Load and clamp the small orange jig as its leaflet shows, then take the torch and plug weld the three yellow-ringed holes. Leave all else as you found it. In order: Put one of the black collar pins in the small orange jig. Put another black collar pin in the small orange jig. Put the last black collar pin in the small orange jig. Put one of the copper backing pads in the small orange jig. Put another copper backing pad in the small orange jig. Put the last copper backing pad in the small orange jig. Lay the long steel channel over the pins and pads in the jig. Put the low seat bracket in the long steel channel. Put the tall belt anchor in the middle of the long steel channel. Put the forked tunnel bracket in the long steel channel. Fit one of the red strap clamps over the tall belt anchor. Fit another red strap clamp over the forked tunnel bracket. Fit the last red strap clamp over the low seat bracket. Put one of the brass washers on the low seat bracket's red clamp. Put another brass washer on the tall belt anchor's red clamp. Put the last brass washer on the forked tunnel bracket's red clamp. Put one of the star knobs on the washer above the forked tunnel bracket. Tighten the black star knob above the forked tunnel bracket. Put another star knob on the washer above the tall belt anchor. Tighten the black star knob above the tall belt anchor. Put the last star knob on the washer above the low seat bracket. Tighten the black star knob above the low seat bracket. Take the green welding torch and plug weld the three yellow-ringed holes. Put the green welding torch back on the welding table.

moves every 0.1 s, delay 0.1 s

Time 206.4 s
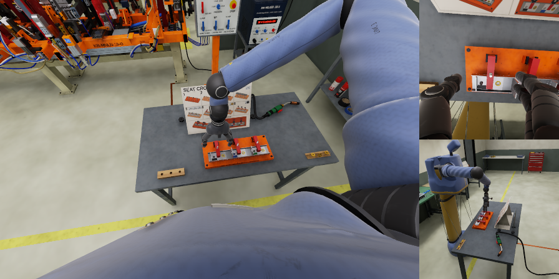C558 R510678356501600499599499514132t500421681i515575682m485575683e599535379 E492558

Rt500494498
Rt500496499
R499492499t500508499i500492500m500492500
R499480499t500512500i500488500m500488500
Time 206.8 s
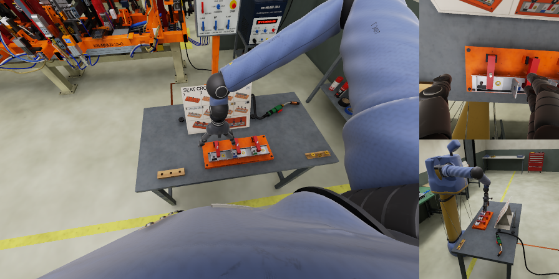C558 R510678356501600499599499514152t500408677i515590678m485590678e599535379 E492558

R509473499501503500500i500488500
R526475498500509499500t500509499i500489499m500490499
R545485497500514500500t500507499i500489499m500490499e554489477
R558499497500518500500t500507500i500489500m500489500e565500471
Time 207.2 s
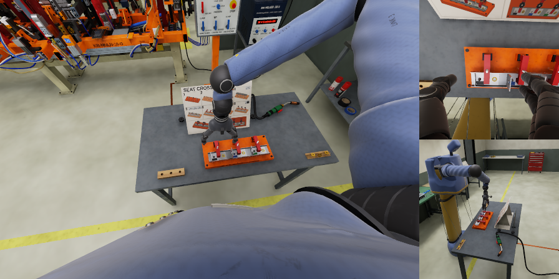C558 R516669356501600499600499509133t500420677i515576678m485577679e606529376 E492558

R565508497500520500500t500507500i500487500m500489500e570508465
R567512497500521499500t500507500i500487500m500488500
R565512497500521499500t500508500i500488500m500488500
R564511497500520499500t500508500i500488500m500488500e569512449
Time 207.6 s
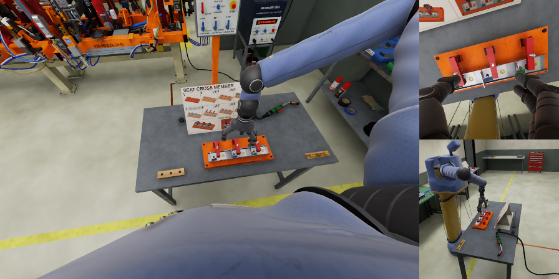C558 R541672355500600499598500481110t500429677i515561678m485563678e633531362 E492558

R565511497501520499500t500508500i500487497m500488500e564511445
R565511497501520499500t500509500i500488494m500488497e562511440
R566511497500521499500t500510500i500488488m500488491e557514437
R566511498500521499500t500510500i500487485m500488486e553514434
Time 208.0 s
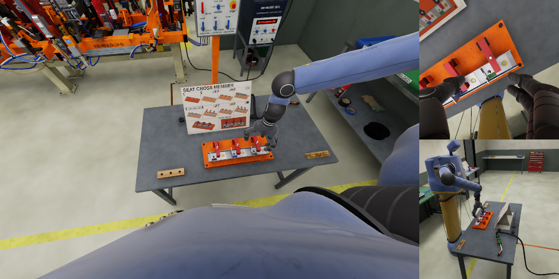C558 R569677355500600499588500453085t500439677i515545675m485549678e660536339 E492558

R565511498501521499500t500509500i500489488m500488485e546515434
R566511498501521499500t500511493i500490494m500489490e540516434
R565511497501520499500t500512488i500498498m500490495e536518432
R565511498501520499500t500512485i500496500m500498499e530518434
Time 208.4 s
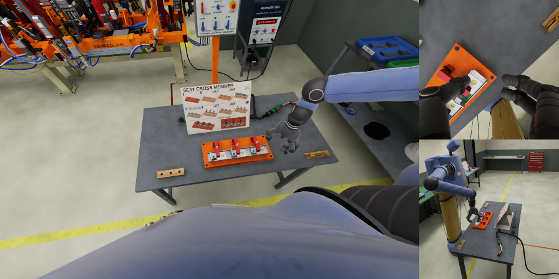C558 R597682354500600499570500428058t500451676i515531660m485533661e680542312 E492558

R565511498500521499500t500512488m500497500e523518439
R566511498500521499500t500510493i500497500m500498500e520516443
R566511498501520499500t500508497e515514448
R565511498501520499500t500496503i500498499e511513453
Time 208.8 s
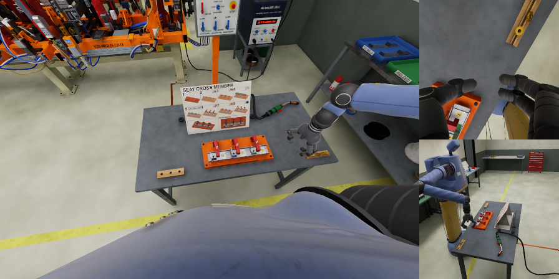C558 R625687354499600499545500411038t500467660i515527660m485528660e691550286 E492558

R560511498500519499500t500498501i500495498m500495498
R551512498500516499500t500503499i500499500m500499500
R536513499501511499500i500501500m500501500
R518514499501506499500m500502501
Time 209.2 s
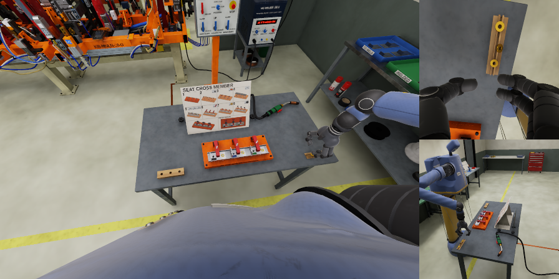C558 R650693353499600499520499402034t500467660i515524659m485524659e694554270 E492558

R504512499
hold
hold
R499498499
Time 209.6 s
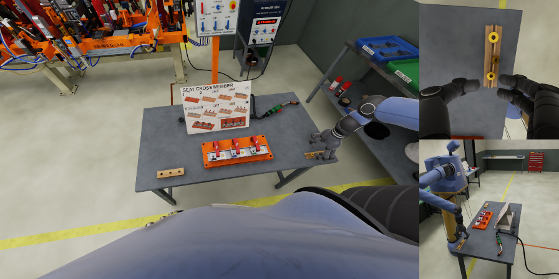C558 R655698353500600500514500401031t500472659i515526660m485526660e694554270 E492558

hold
hold
hold
hold
hold
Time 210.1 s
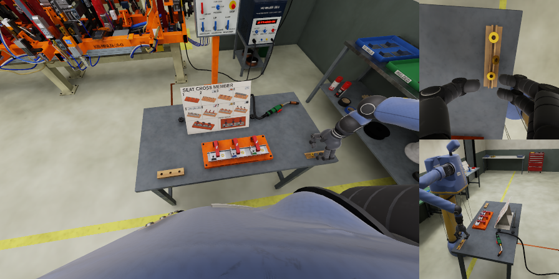C558 R655698353500600500514500401031t500472659i515526660m485526660e694554270 E492558

hold
R500505499
R501512498
R501516498
R500515499
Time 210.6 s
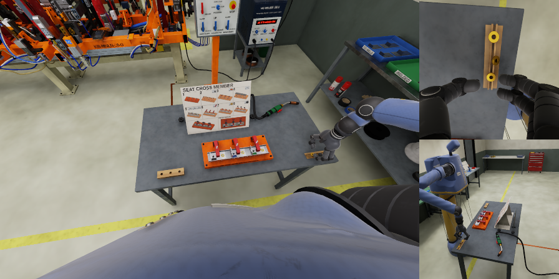C558 R655701353500600500515500401031t500472659i515526660m485526660e694554272 E492558

R499512499
R499509499
hold
R499500498
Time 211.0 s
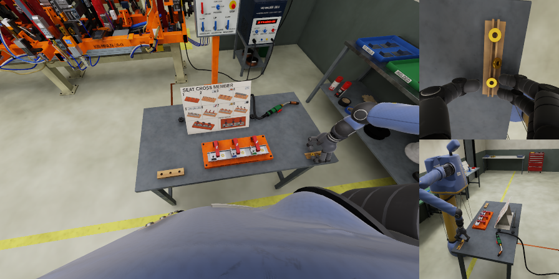C558 R656707353500600500515500401031t500472659i515526660m485526660e693554276 E492558

hold
hold
hold
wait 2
R500498499
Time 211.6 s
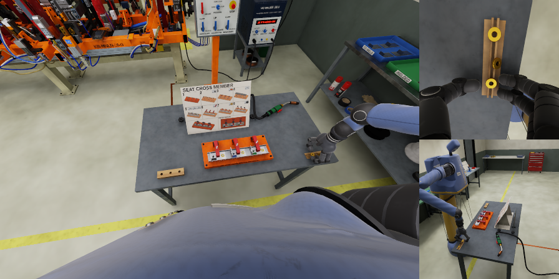C558 R656707353500600500515500401031t500472659i515526660m485526660e693554276 E492558

hold
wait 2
Rt500505500i500496500m500495500
hold
Ri500496501m500495500
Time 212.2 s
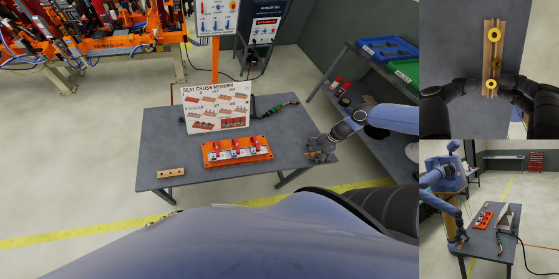C558 R656707353500600500514500401030t500473659i515526660m485526660e693554276 E492558

Rt500503500i500496500m500495500
Ri500495500m500495500
Rt500503500i500495500m500495500
Rt500503500i500495500m500495500
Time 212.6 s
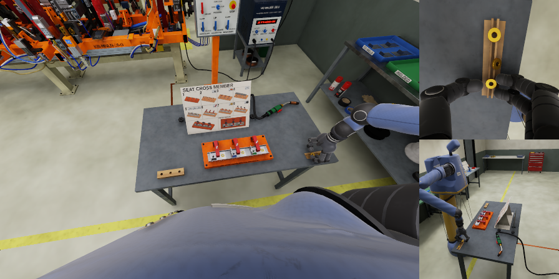C558 R656707353500600500514500401019t500478659i515521660m485519660e693554276 E492558

Rt500504500i500495500m500495500
Rt500504500i500495500m500495500
Rt500504500i500495500m500495500
Rt500504500i500495500m500495500
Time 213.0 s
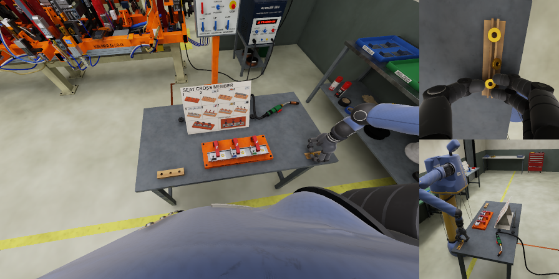C558 R656707353500600500515500401010t500482659i515515660m485514660e693554276 E492558

Rt500499500i500495500m500494500
Rt500499499i500494499m500494499
Ri500493499
Rt500504498i500498498m500498498
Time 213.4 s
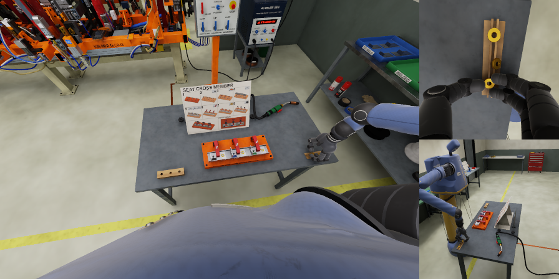C558 R656707353500600500515500401008t500481660i515512661m485510662e693554276 E492558

Rt500507498i500498498m500498498
hold
Rm500497498
hold
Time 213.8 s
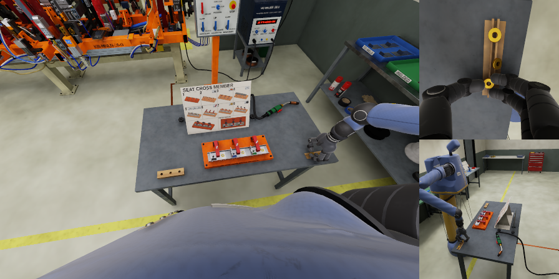C558 R656707353500600500515500401008t500481660i515512661m485510661e693554276 E492558

hold
R499493498
R498484498
R493472499
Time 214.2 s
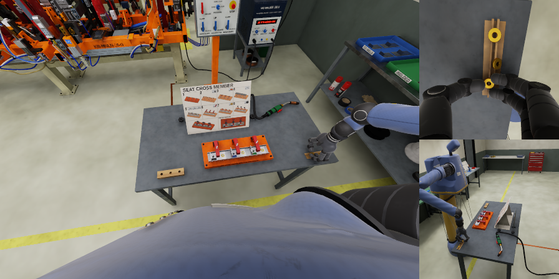C558 R656706353500600500515500401007t500481660i515512661m485511661e693554275 E492558

R484465499
R465470500
R446479501
R435487502
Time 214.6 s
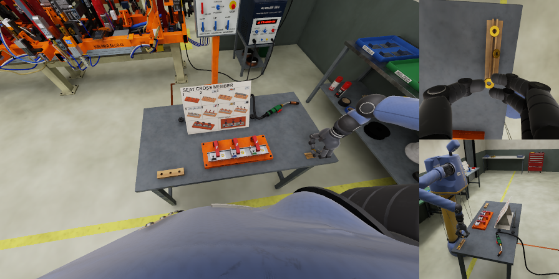C558 R649695353500600501514501401007t500481660i515512661m485511661e694554271 E492558

R433490501
R433490501e486498546
R433489500
R433489499
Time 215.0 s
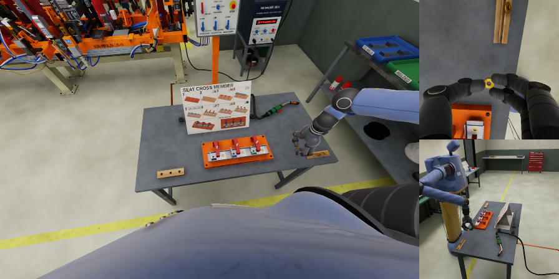C558 R622690354501600501514500401007t500482660i515512661m485511661e690551289 E492558

R433489500
R433490501
R433490501499500500500
R434490501e464498560
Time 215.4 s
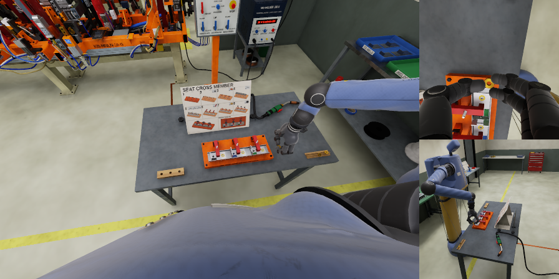C558 R594686355500600501514501401007t500482660i515512661m485511661e680550313 E492558

R434490500e460497559
R434490501e456497557
R433490500e453500555
R434490500e449499552
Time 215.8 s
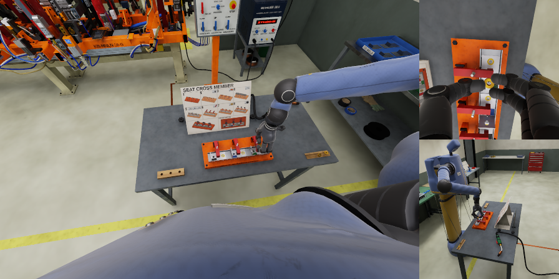C558 R567683355501600500514500401007t500482660i515512661m485511661e661550339 E492558

R434490500e445499549
R434489501e443499545
R434490500499499500500
R435491501
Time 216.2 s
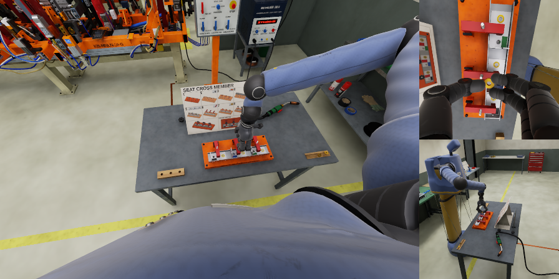C558 R539679356500600500514500401007t500482660i515512661m485511661e636549361 E492558

R438495500
R451508500500500501500e452499524
R468520500e466503515
R485522500
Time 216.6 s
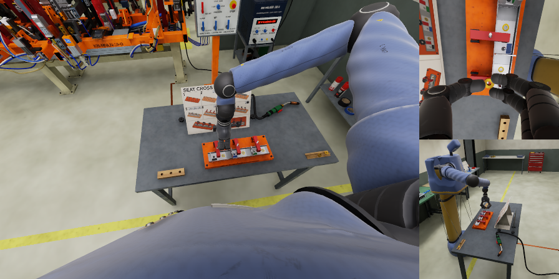C558 R515679356501600499515499401007t500482660i515512661m485511661e611550375 E492558

R496518498
R501510499
hold
hold
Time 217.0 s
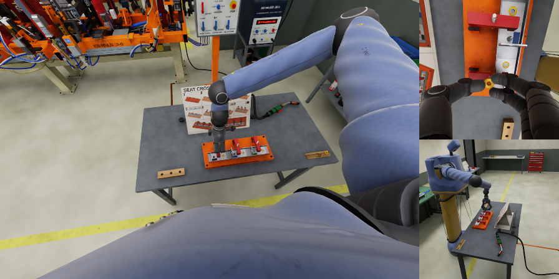C558 R512687356500600499515499401007t500482660i515512661m485511661e605554377 E492558

hold
hold
hold
hold
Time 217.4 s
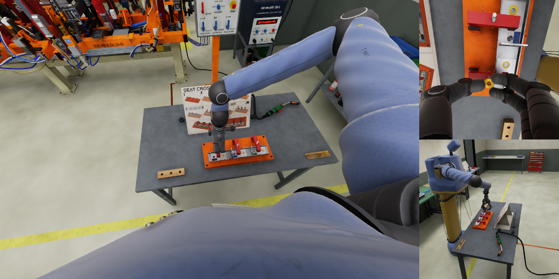C558 R511687356500600499515499401007t500482660i515512661m485511661e606554377 E492558

hold
hold
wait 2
R500501498
R500503497501500500500
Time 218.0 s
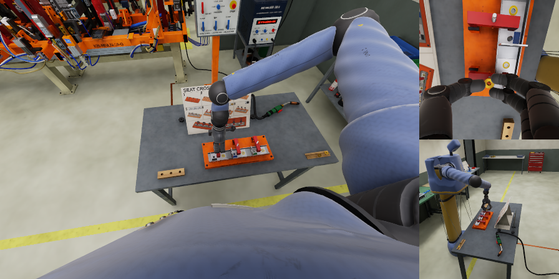C558 R511687356500600499515499401007t500482660i515512661m485511661e606554377 E492558

R500504497
R499504498
R499504499
R499505499
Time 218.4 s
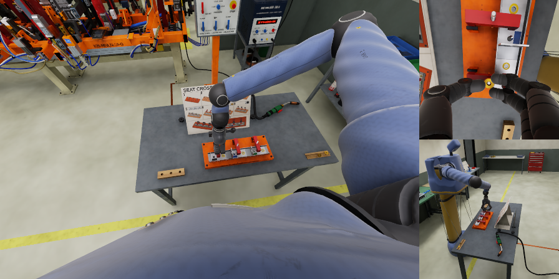C558 R512689356500600500515500401007t500482660i515512661m485511661e606555377 E492558

R499505499
R499505499
R500503499
hold
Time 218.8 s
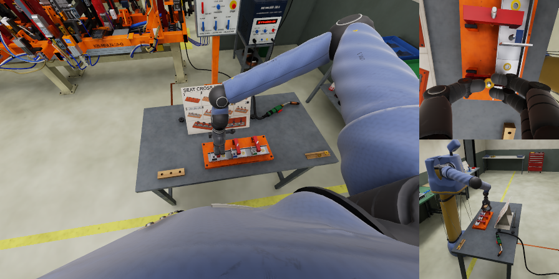C558 R512692356500600500515500401007t500482660i515512661m485511661e605557377 E492558

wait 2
Rt500504497i500498498m500498498
Rt500501498i500502498m500503498
Rt500497499i500507499m500509499
Rt500495499i500509499m500510499
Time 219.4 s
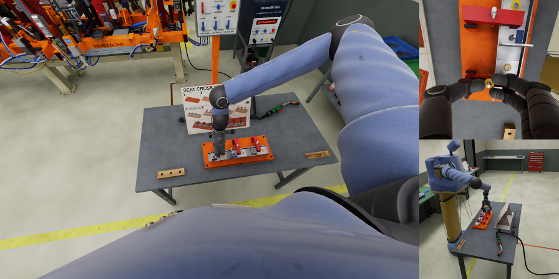C558 R512692356500600500515500401008t500482659i515513661m485511660e605558377 E492558

Rm500509501
Ri500504500
Rm500502500
hold
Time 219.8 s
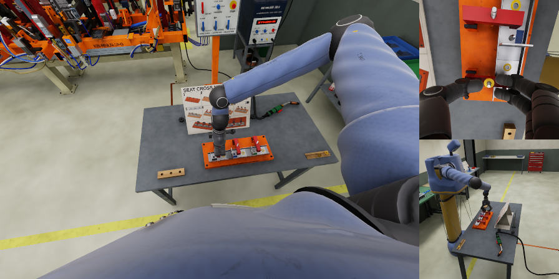C558 R512692356500600500515500401021t500477658i515521660m485521660e605558377 E492558

hold
hold
R499487499t500496500i500504500m500504500
R501476499t500495500i500505500m500505500
R514470499t500496500e521476493
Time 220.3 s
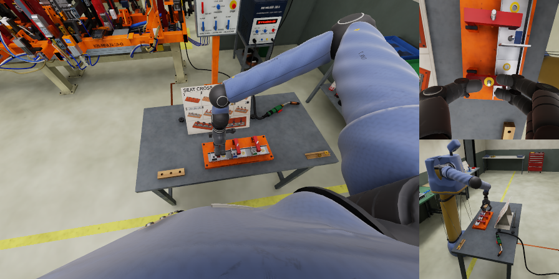C558 R512688356500600500515500401025t500475658i515523660m485523660e606557377 E492558

R531473497
R548484498
R559497499
R564505499e567500461
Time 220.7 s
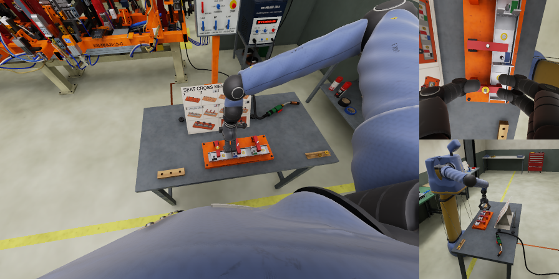C558 R527679356499600500515500401031t500472658i515526660m485527660e620548371 E492558

R564505499e564497458
R562504499
R562504499
R563504499e558501445
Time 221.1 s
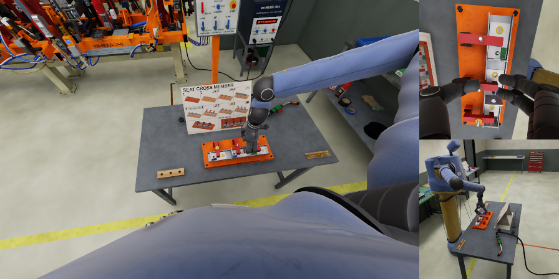C558 R554682356499600500515500401031t500472658i515526660m485527660e646548354 E492558

R563504499e553500443
R563504499e550501441
R563504499e545504438
R563504499e540503439
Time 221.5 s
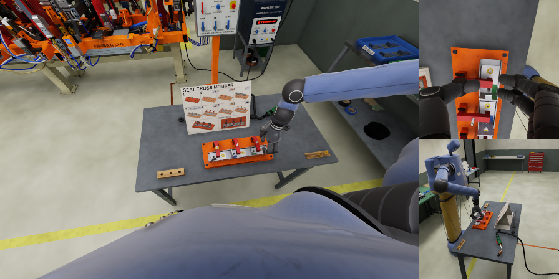C558 R580685356499600500515500401031t500472658i515526660m485527660e669548330 E492558

R563504499e537504439
R563503500e530504441
R564504499e526504443
R563504499
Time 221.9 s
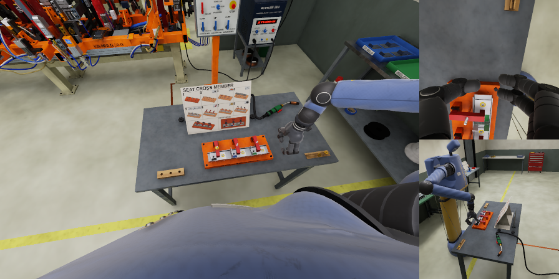C558 R607687356499600499515500401031t500472658i515526660m485527660e683549305 E492558

R563504499
R563504499
R563504499
R563503500
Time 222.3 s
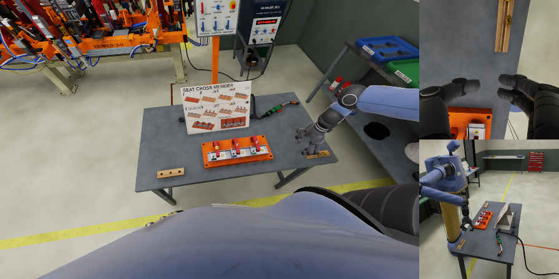C558 R634689356499600499515499401031t500472658i515526660m485527660e691552284 E492558

R563503500
R563503500
R562505499
R554506499501501499500
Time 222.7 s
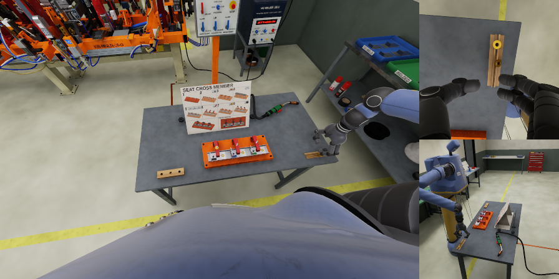C558 R661692357499600499515499401031t500472658i515526660m485527660e694553270 E492558

R544509499
R525511500
R509512500
R500507499
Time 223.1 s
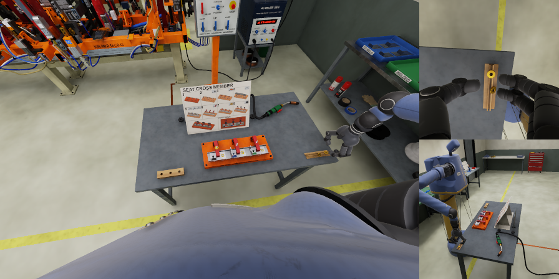C558 R677696357499600499514500401031t500472658i515526660m485527660e695553266 E492558

R499502499
hold
hold
hold
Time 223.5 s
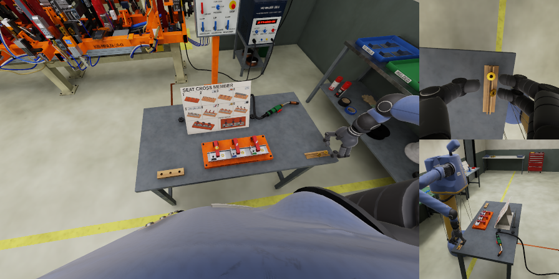C558 R677698357500600500514500401031t500472658i515526660m485527660e695553267 E492558

R499498499
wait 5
R498498499
hold
R499498499
hold
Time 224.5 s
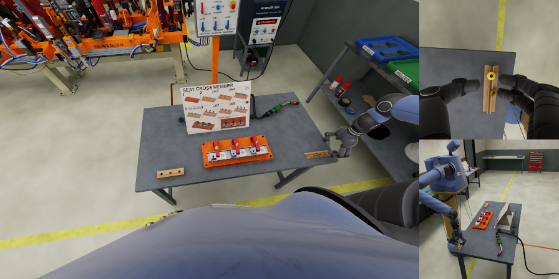C558 R677698357500600500514500401031t500472658i515526660m485527660e695553267 E492558

R499499499
R500505498
R500512497
R500515498
R499515499
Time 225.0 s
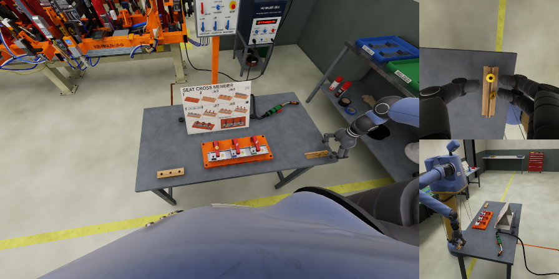C558 R677702356500600500514499401031t500472658i515526660m485527660e694553268 E492558

R499512499
R499509498
hold
R499500499
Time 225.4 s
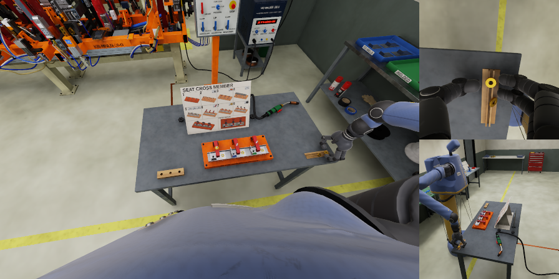C558 R677707356500600500514500401031t500472658i515526660m485527660e694554271 E492558

hold
hold
Rt500506500i500496500m500496500
Rt500507500m500495500
Ri500495500
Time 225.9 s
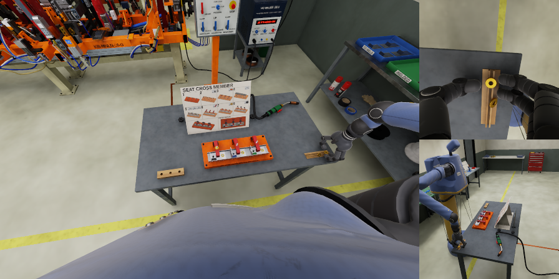C558 R677707356500600500514500401027t500475658i515525660m485525660e694554272 E492558

Ri500495500m500495500
Rt500502500i500495500m500495500
Ri500496500m500495500
Rt500502500i500495500m500495500
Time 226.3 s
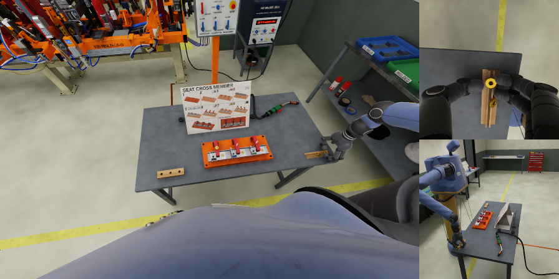C558 R677707356500600500514500401017t500480658i515519660m485519660e694554272 E492558

Rt500503500i500495500m500495500
Rt500504500m500495500
Rt500504500i500495500m500495500
Rt500498500i500501500m500495500
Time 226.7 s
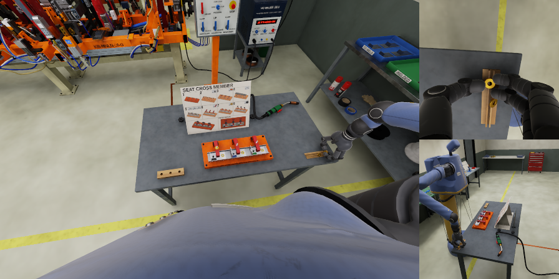C558 R677707356500600500514500401010t500482659i515516660m485514660e694554272 E492558

Ri500500499m500495500
Rm500495500
Rt500503499i500498499m500500499
Rt500505498i500497499m500501499
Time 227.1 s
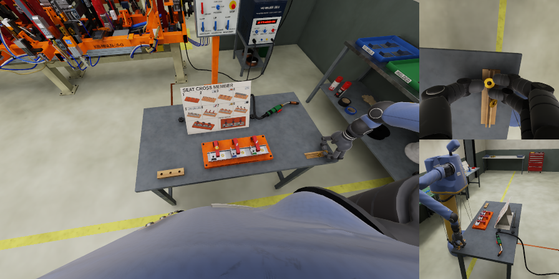C558 R677707356500600500514500401009t500480659i515516660m485508660e694554272 E492558

Rm500501499
Ri500496499m500499499
Rt500503499
hold
R499497499
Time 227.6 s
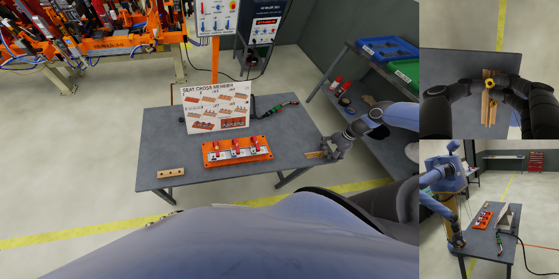C558 R677707356500600500514500401008t500482658i515516660m485509659e694554272 E492558

R499492499
R498484499
R494472499
R484465500
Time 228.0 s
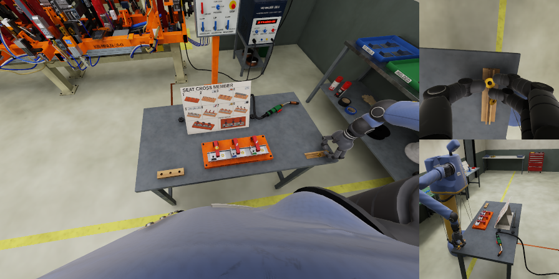C558 R677704356500600500514500401007t500482658i515516661m485509659e694554270 E492558

R465471500
R446482501t500503499i500494497
R435490502
R433493501
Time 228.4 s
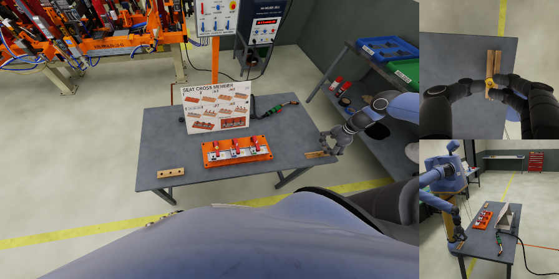C558 R664693357500600501514501401007t500483658i515515661m485509659e694553268 E492558

R432492502
R434492501
R434492500e490501540
R433492501t500504498m500500501e487498545
